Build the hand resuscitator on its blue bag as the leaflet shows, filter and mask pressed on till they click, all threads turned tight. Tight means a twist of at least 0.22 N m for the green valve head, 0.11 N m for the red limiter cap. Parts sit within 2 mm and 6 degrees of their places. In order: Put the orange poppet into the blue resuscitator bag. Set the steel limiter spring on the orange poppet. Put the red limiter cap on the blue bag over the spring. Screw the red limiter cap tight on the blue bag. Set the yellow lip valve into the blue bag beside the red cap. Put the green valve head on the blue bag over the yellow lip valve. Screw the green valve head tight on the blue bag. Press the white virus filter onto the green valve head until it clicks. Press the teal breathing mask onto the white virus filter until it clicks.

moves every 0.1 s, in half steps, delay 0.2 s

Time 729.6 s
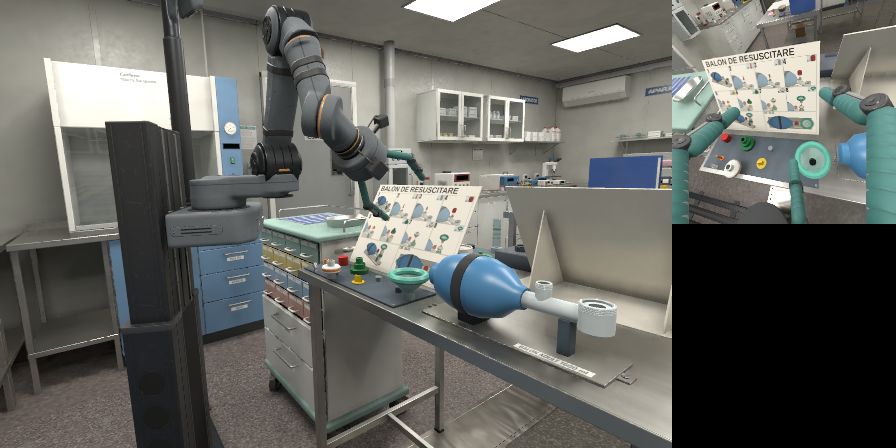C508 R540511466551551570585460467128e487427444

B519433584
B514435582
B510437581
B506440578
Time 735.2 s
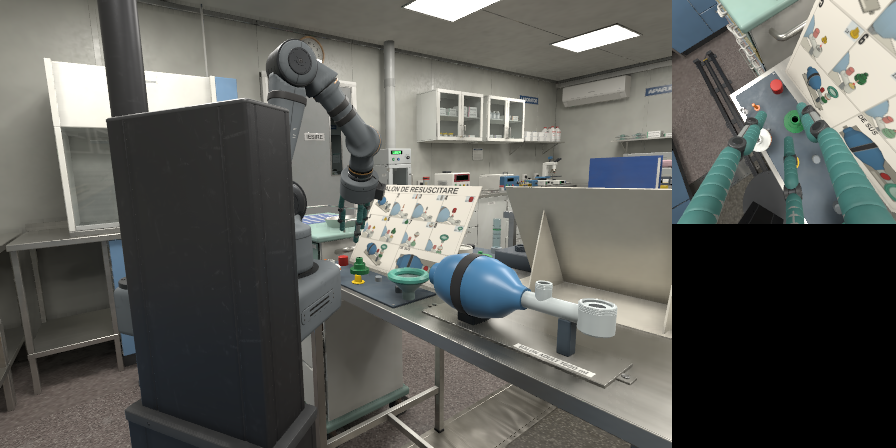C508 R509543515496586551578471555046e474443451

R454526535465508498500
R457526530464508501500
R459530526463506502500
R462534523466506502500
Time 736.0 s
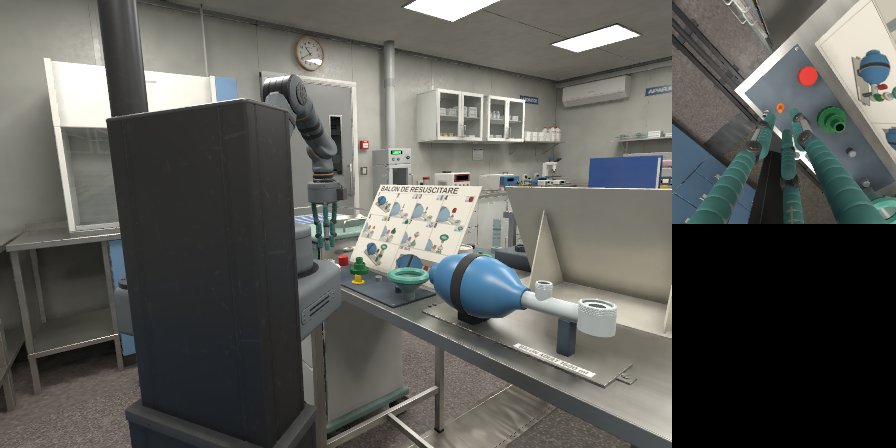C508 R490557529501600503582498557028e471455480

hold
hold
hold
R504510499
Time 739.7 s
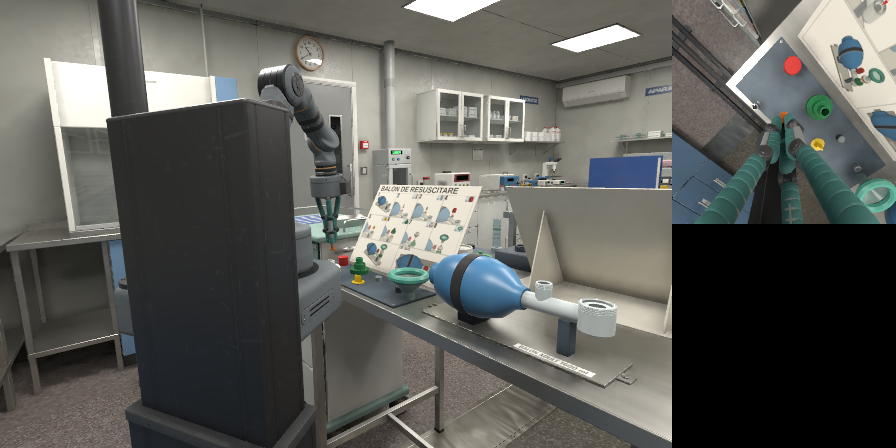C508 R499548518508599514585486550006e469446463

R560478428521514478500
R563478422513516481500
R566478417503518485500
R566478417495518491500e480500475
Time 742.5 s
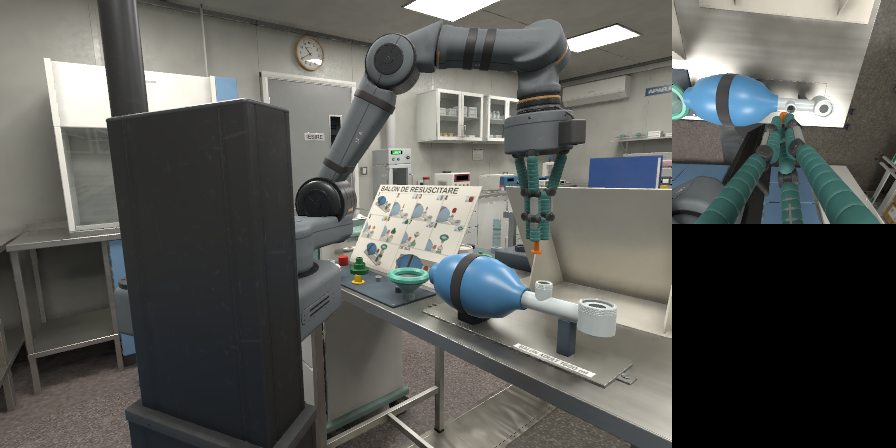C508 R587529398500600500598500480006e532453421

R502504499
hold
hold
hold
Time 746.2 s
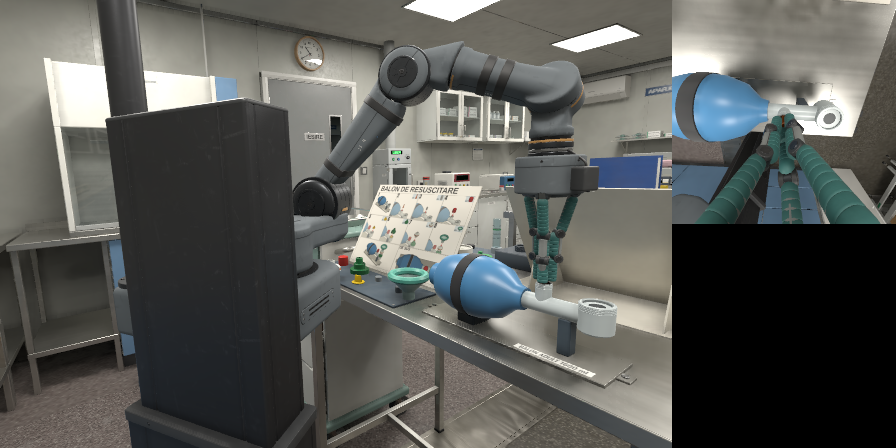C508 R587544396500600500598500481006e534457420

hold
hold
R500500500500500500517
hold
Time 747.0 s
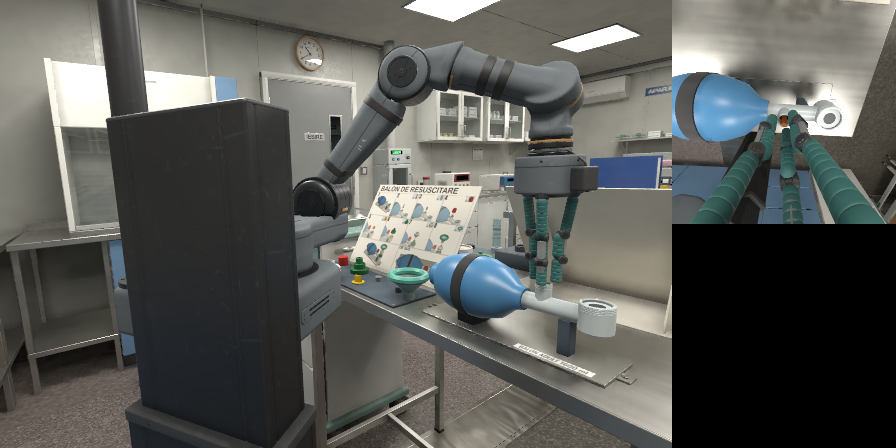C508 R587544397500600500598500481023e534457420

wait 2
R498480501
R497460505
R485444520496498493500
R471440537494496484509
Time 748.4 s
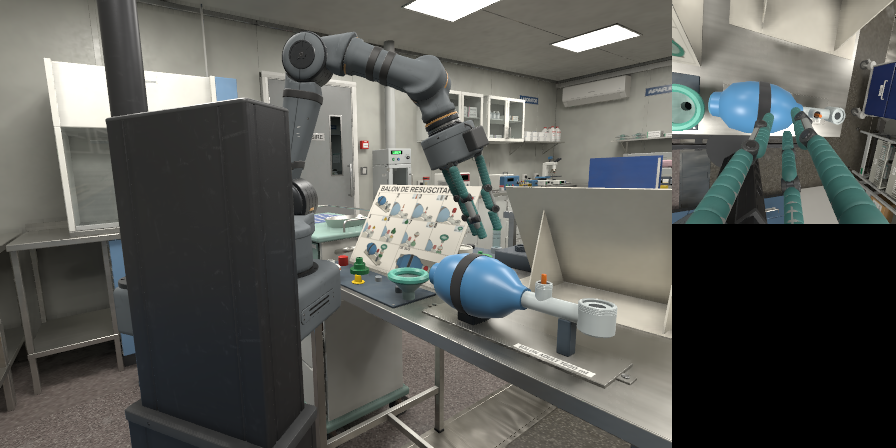C508 R566527423539592492592460494032e483442441

R435508585507488502500
R433512586507488505500
R433514586507486505500
R432518584508486504500
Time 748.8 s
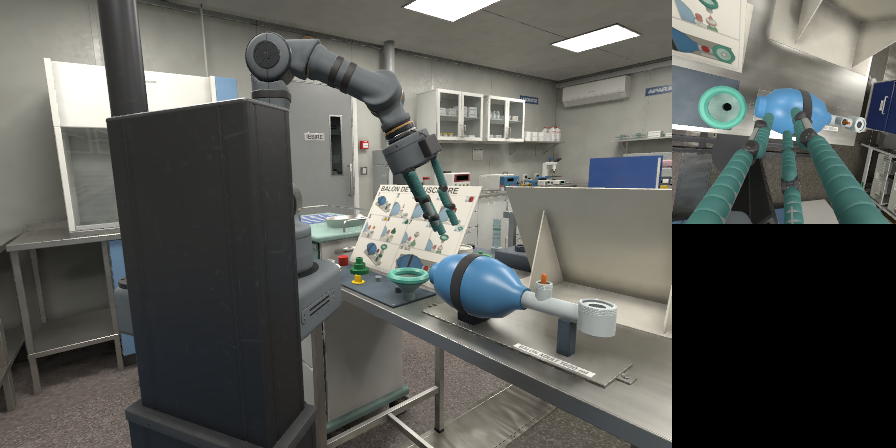C508 R552528442540591500591460500032e467442443

R432520584509488505500
R433520586509488505500
R433522586509486505500
R432524584511486504500
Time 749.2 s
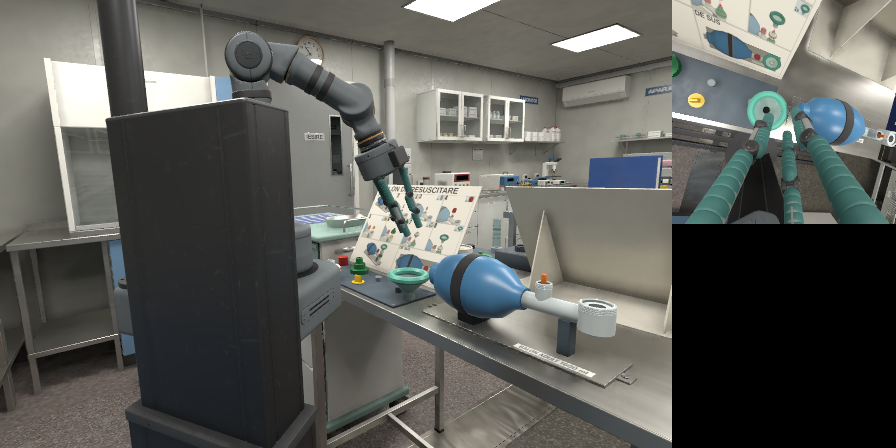C508 R536533462537592509592462508032e457442441

R432524584511486504500
R432524584509486505500
R433526586511486507500
R433528586511486507500
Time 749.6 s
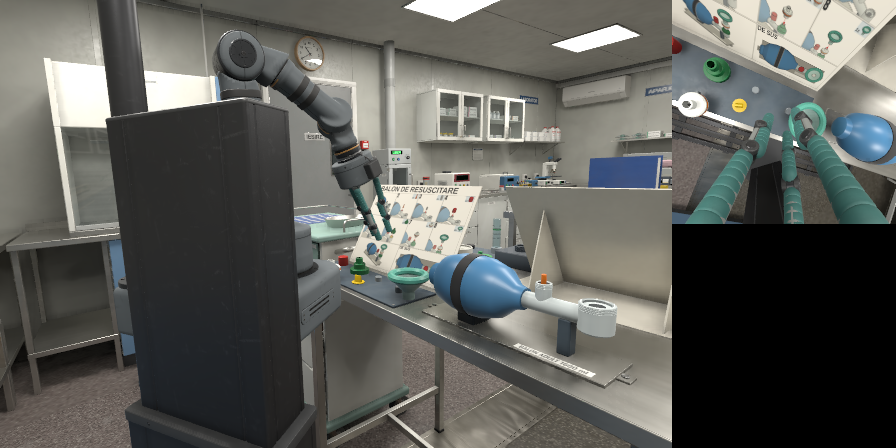C508 R523538478534592518592463514032e453442438

R432526584509486508500
R432526584509486508500
R432526584506486511500
R434526583500486513500
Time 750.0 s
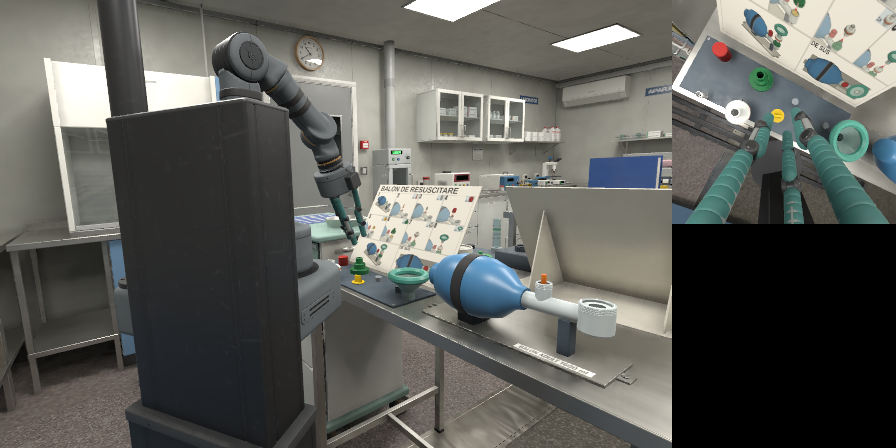C508 R507544498526593527592468522032e455442441

R435528579491488518500e521518563
R437530575482488522500e528526581
R441532569475490523500
R447536564471490521500
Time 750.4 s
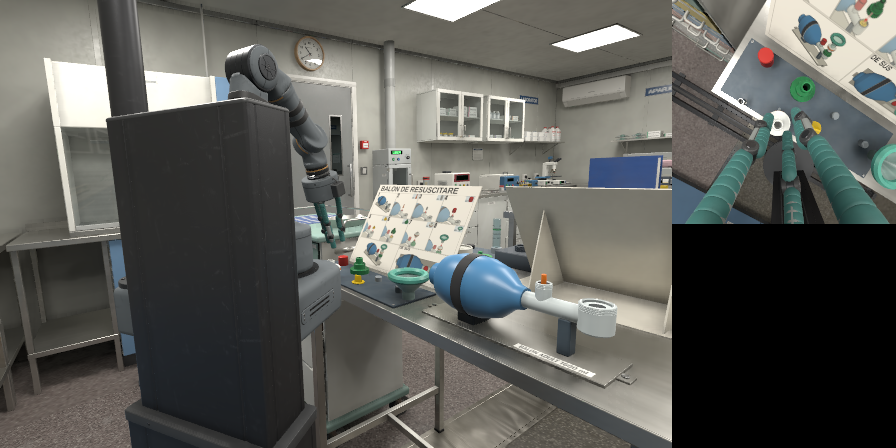C508 R494549513514597522593480531032e459445455

R453546556474492516500
R460552549480494511500
R473548530488496507500
R489540515
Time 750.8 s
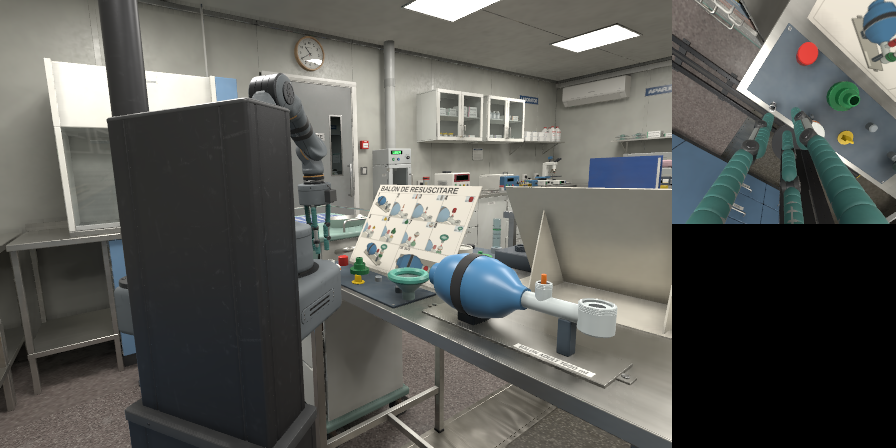C508 R483560526501600501592499539032e464455476

R499522506
R501506502
hold
hold
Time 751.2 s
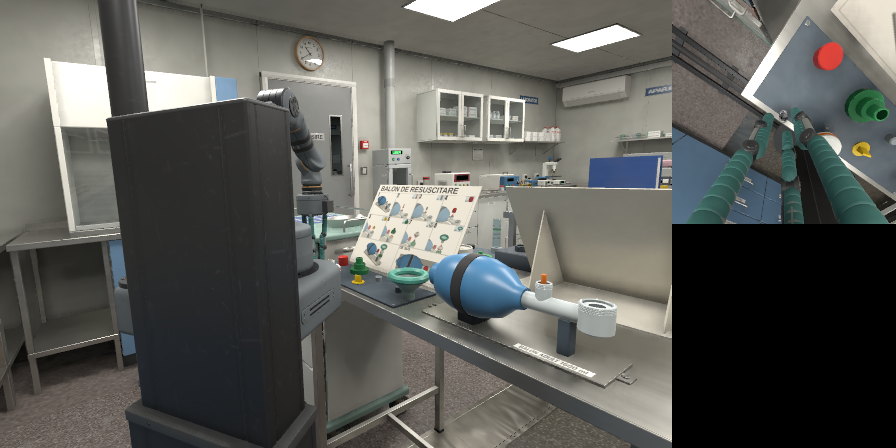C508 R482564527500600500592500539032e465458480

R499510498
R497518500
R497520500
R500518500
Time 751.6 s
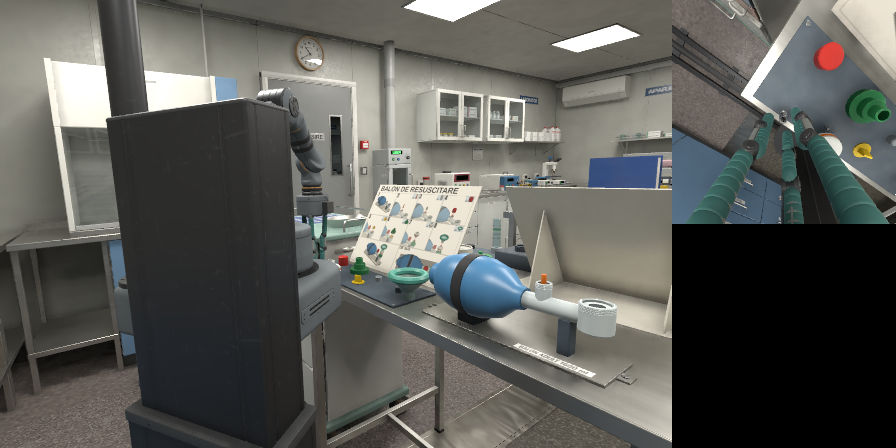C508 R482566527500600500592500539033e465459481

R500512500
R500508500
hold
hold
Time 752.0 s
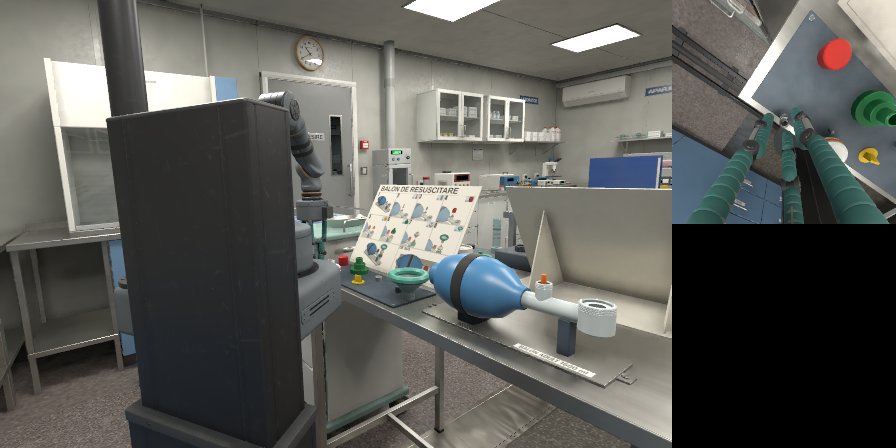C508 R482569527500600500592500539032e466460482

hold
R500500500500500500477
hold
hold
hold
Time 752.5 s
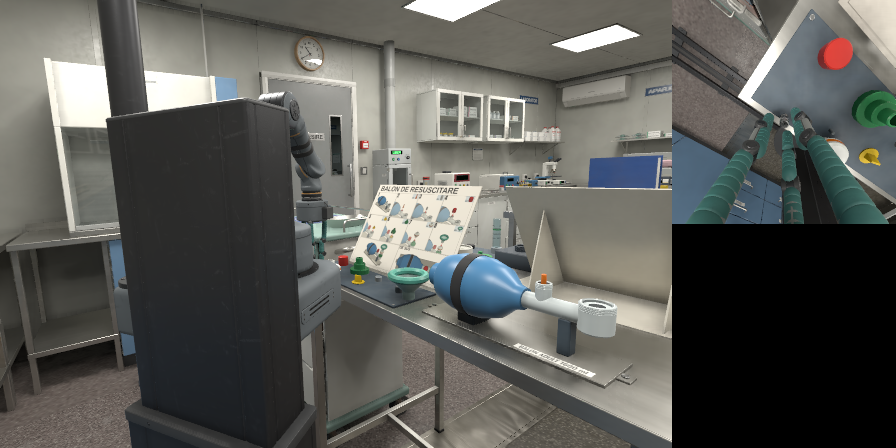C508 R482569527500600501592500539023e466460482

hold
hold
hold
hold
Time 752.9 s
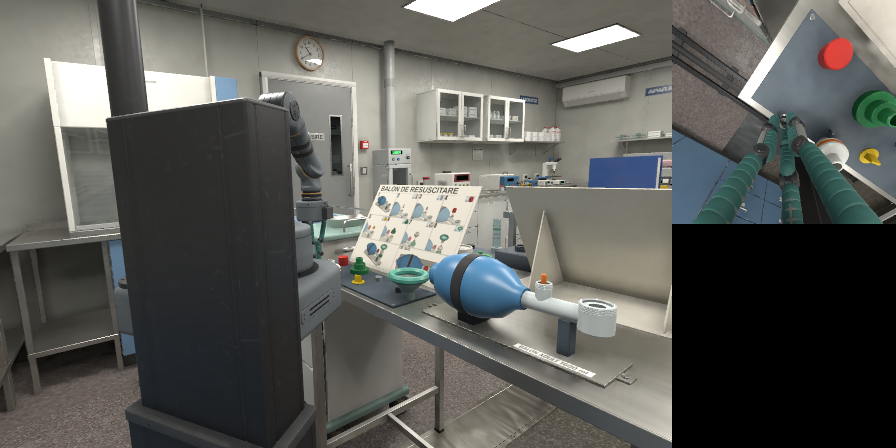C508 R482569527500600501592500539013e466460482

R500494500
R500484500
R502470499
R500458500
R500458500
R500468500
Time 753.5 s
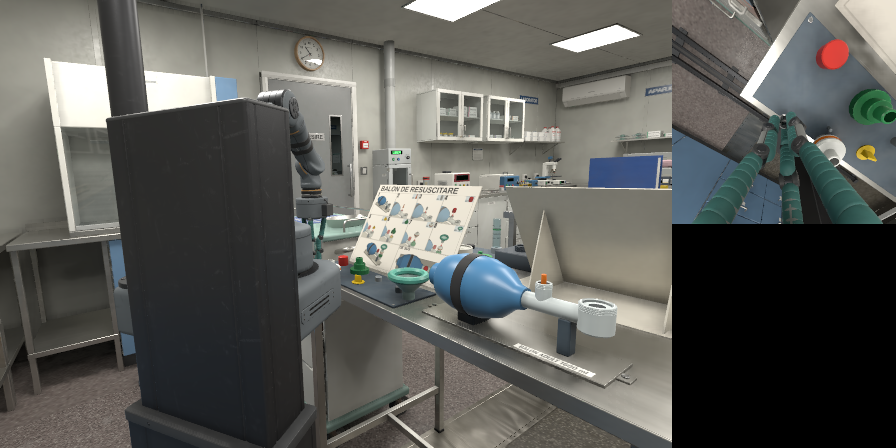C508 R482563527500600501592500539013e465457480

R500482500
hold
hold
hold
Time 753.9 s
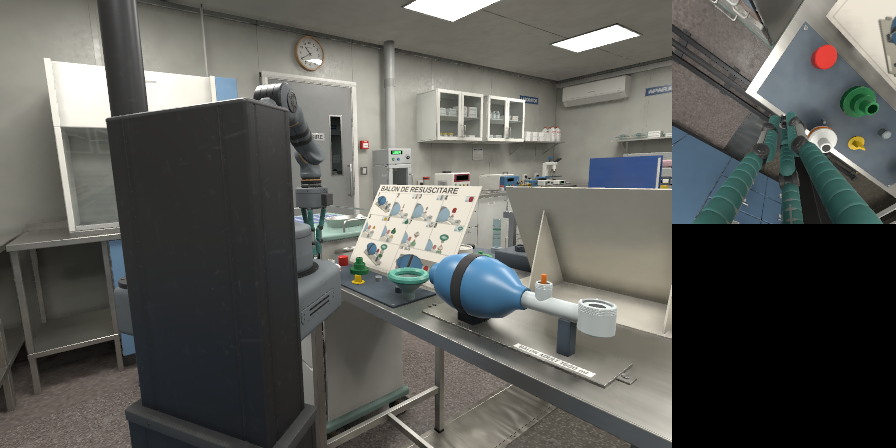C508 R482558527500600501592500539013e465456478

R506484492
R516468482503500497500
R534462462512500493500
R548466445520500489500
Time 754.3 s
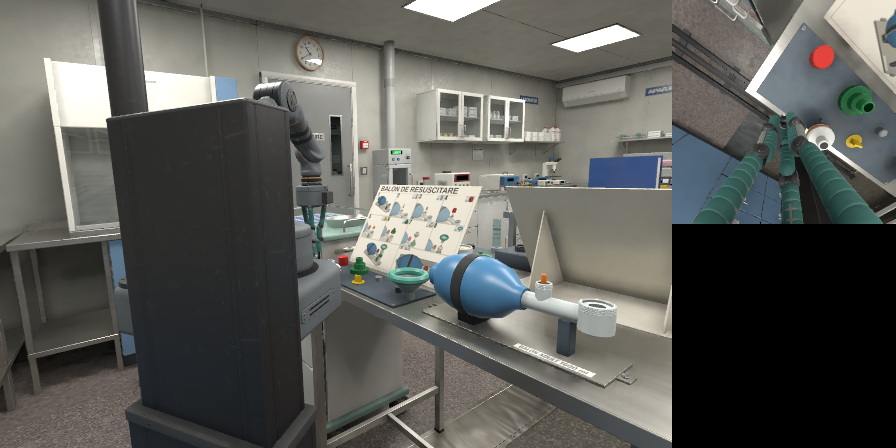C508 R483555525501600502592499539013e465454475

R556470436526500484500
R559476433526500478500
R562480431524500475500
R564480427517502473500
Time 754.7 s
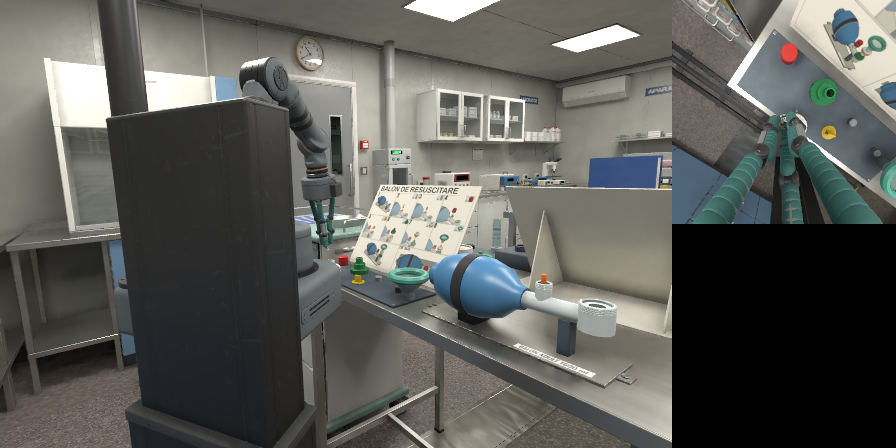C508 R495549512512597520591481537013e460445455

R566478423508502478500
R568478419499502483500
R572480418490504488500
R572480418487504490500
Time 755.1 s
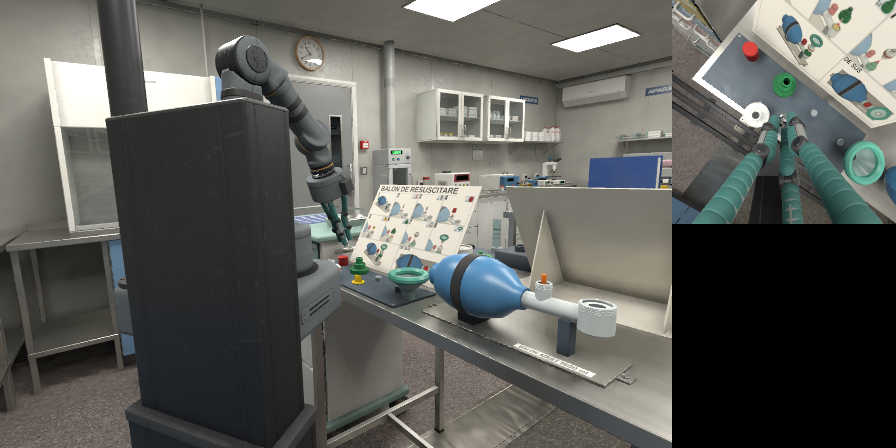C508 R508544496527592529587464534013e454442441

R570478415485504491500
R571478413486504493500
R571478413486504493500
R571478416485504494500
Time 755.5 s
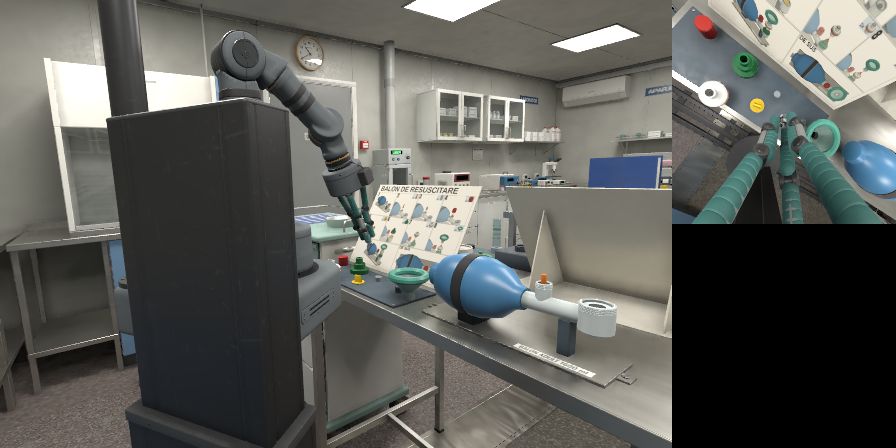C508 R525539475535592519585461535013e454442439

R570478415485504494500
R571478413485502494500
R571478413486502496500e538500505
R570480415485504497500
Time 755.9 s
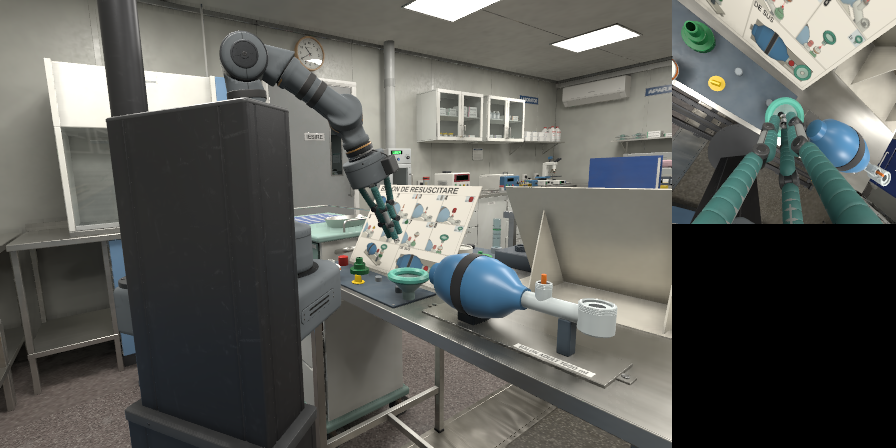C508 R538535460538592511584460537013e457442441

R565482413486504496500
R570482415486504496500
R571486416487504497500
R570488415489502499500
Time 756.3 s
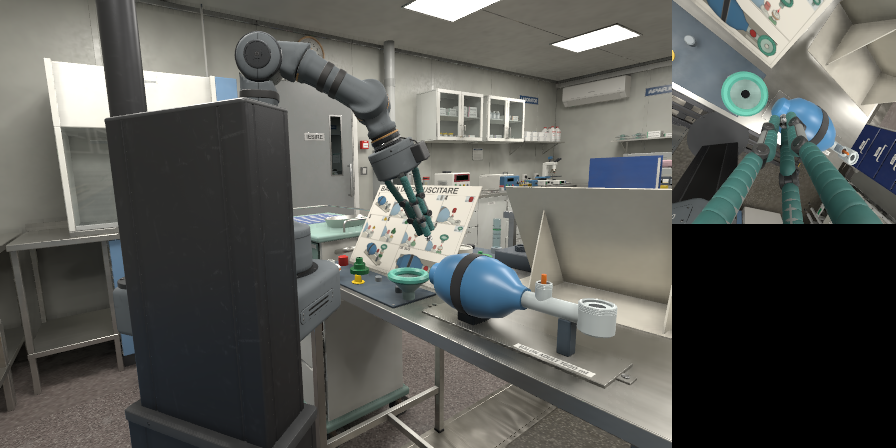C508 R554530439540592500584463539013e468442442

R567490414490502503500
R566494417490502510500
R563498420494502521500
R559502423498502530500
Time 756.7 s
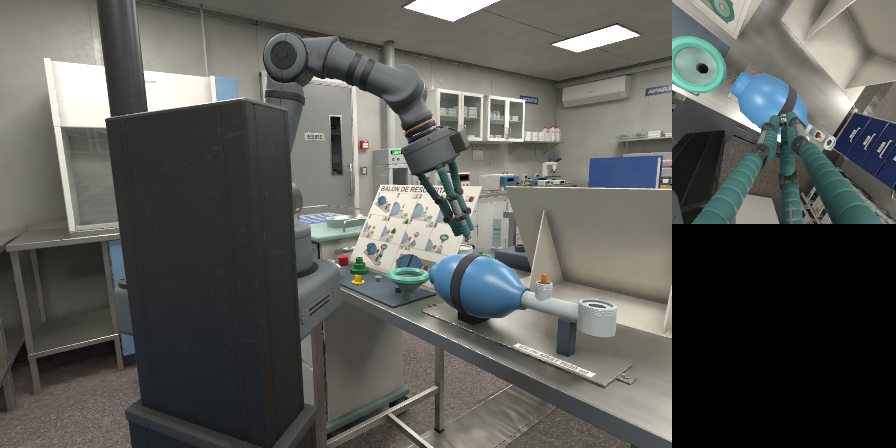C508 R568528421534594493587471540013e485443440

R555506429505500535500
R552510431508500535500
R550516435508500529500
R547522441509500524500
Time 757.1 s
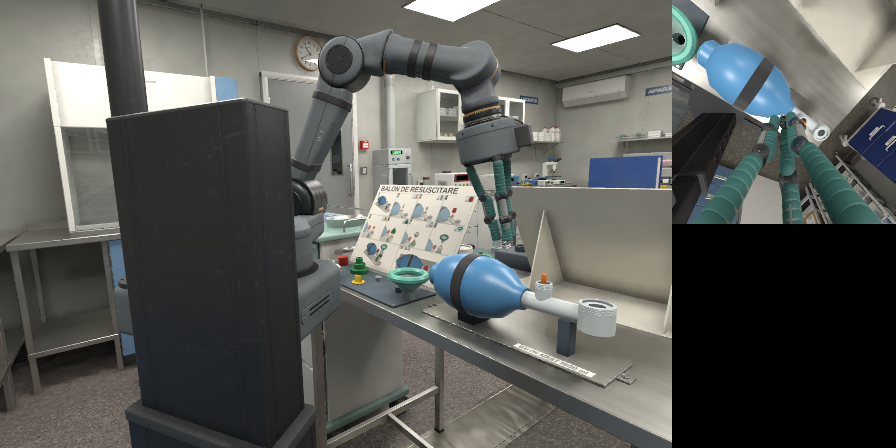C508 R580530405509599496592493539013e515450430

R536526455506500513500
R521528472502500506500
R507516489
R502504499
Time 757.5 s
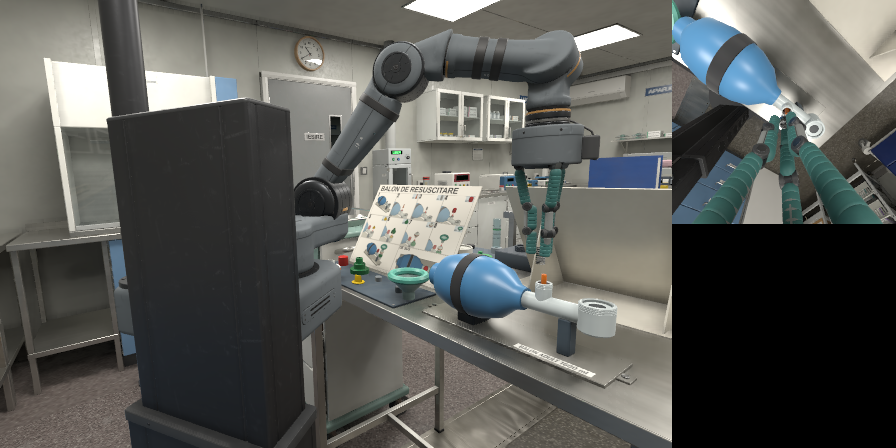C508 R587535397499600500592501539013e533456420

hold
hold
R501502502
R500504503
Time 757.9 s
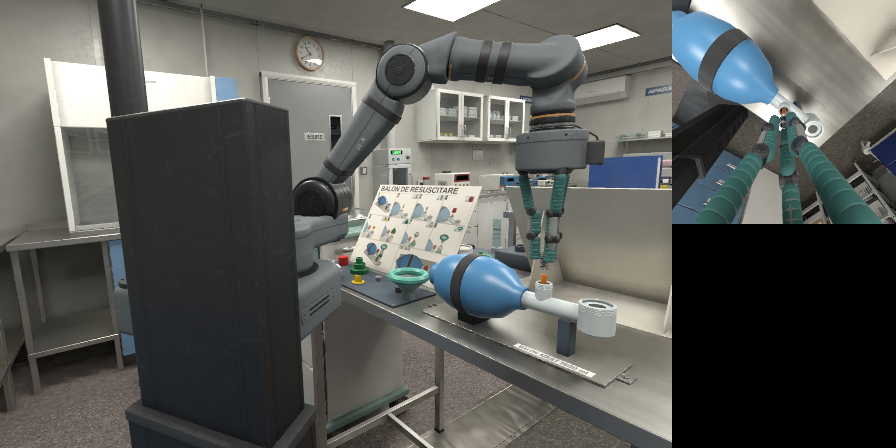C508 R587535396500600500592500539013e533456420

R500506500
R500508500
R500510500
R500510500
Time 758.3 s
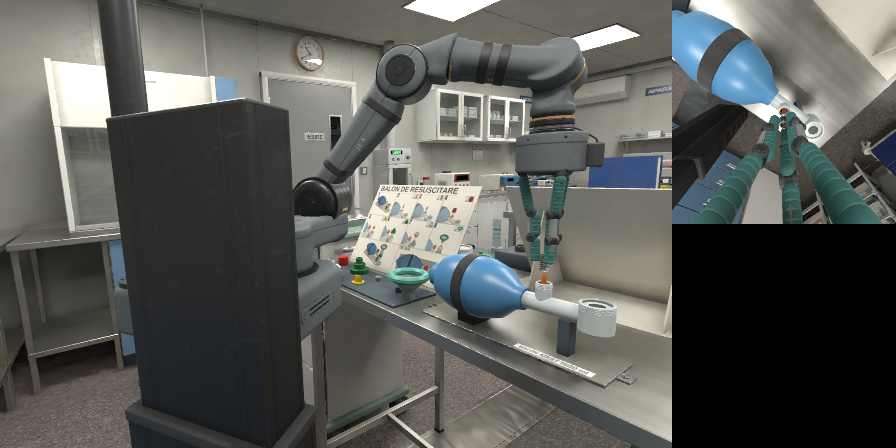C508 R587536397500600500592500539013e533457420

R500510500
R500510500
R500512500
R500512500
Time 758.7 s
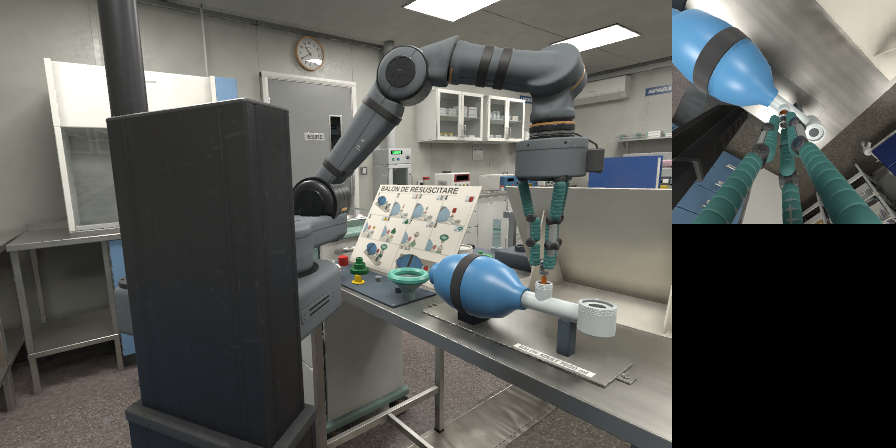C508 R587539397500600500592500539013e533457420

R500510500
R500510500
R500510500
R500510500
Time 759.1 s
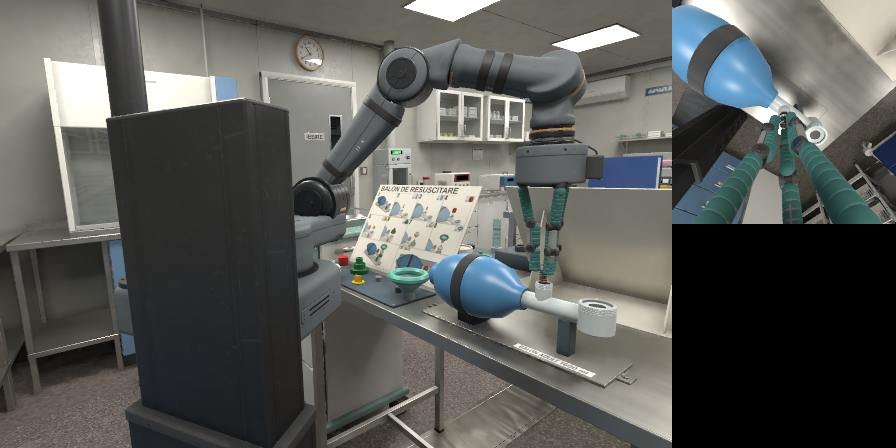C508 R587541397500600500592500539013e534458420

R500510500
R500510500
R500510500
R500510500
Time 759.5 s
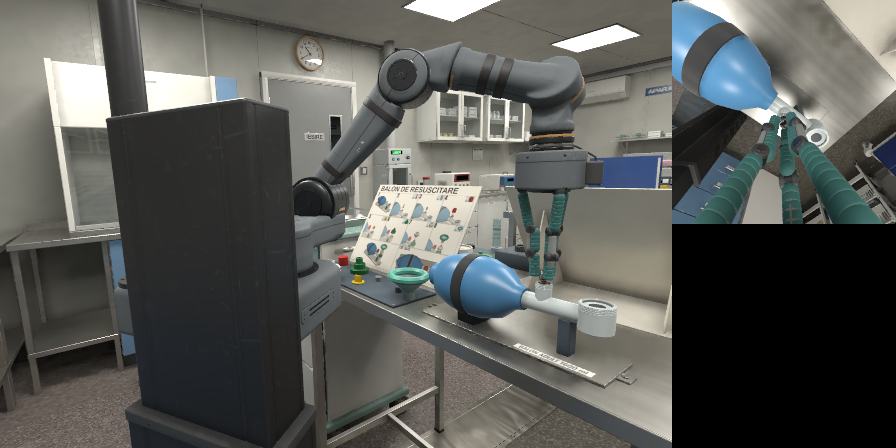C508 R587543397500600500592500539013e534459420

R500510500
R500508500
R500506500
R500506500
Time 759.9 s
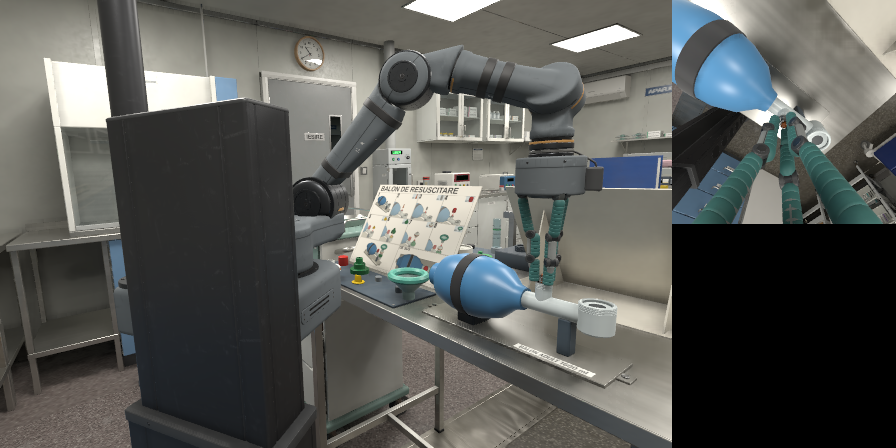C508 R587545397500600500592500539013e534459420

R500500500
hold
hold
hold
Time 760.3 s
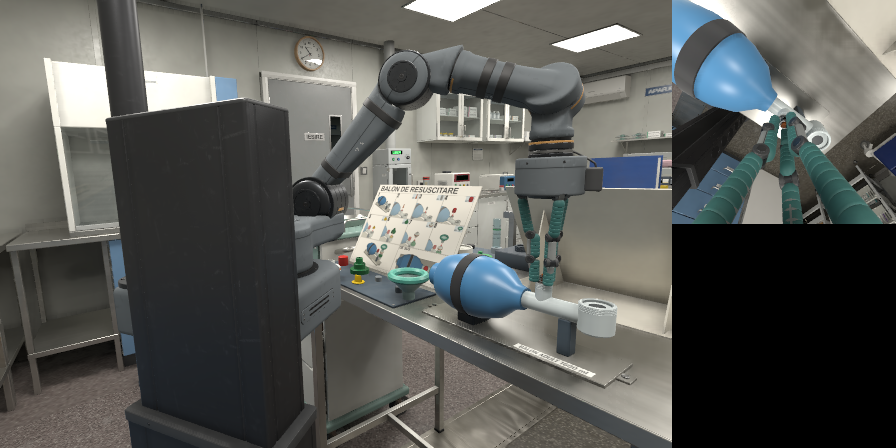C508 R587545396500600500592500539013e534459420

hold
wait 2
R500500500500500500514
hold
hold
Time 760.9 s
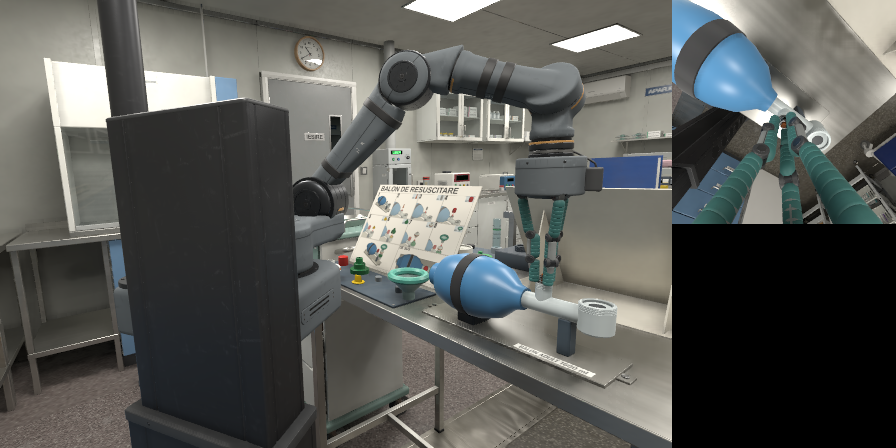C508 R587545397500600500592500539015e534459420

hold
hold
hold
hold
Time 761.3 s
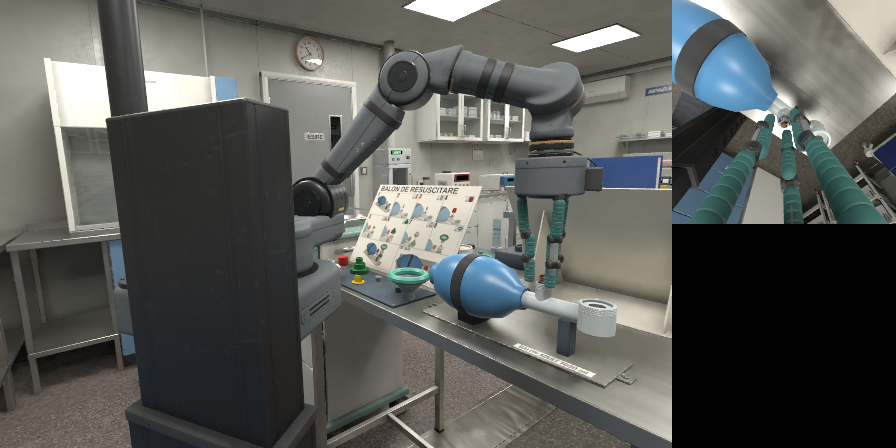C508 R587545397500600500592500539028e534459420

hold
R498480501
R497458505500500497500
R488444523498496491500
R476442543494492484524
R468450562491490476500
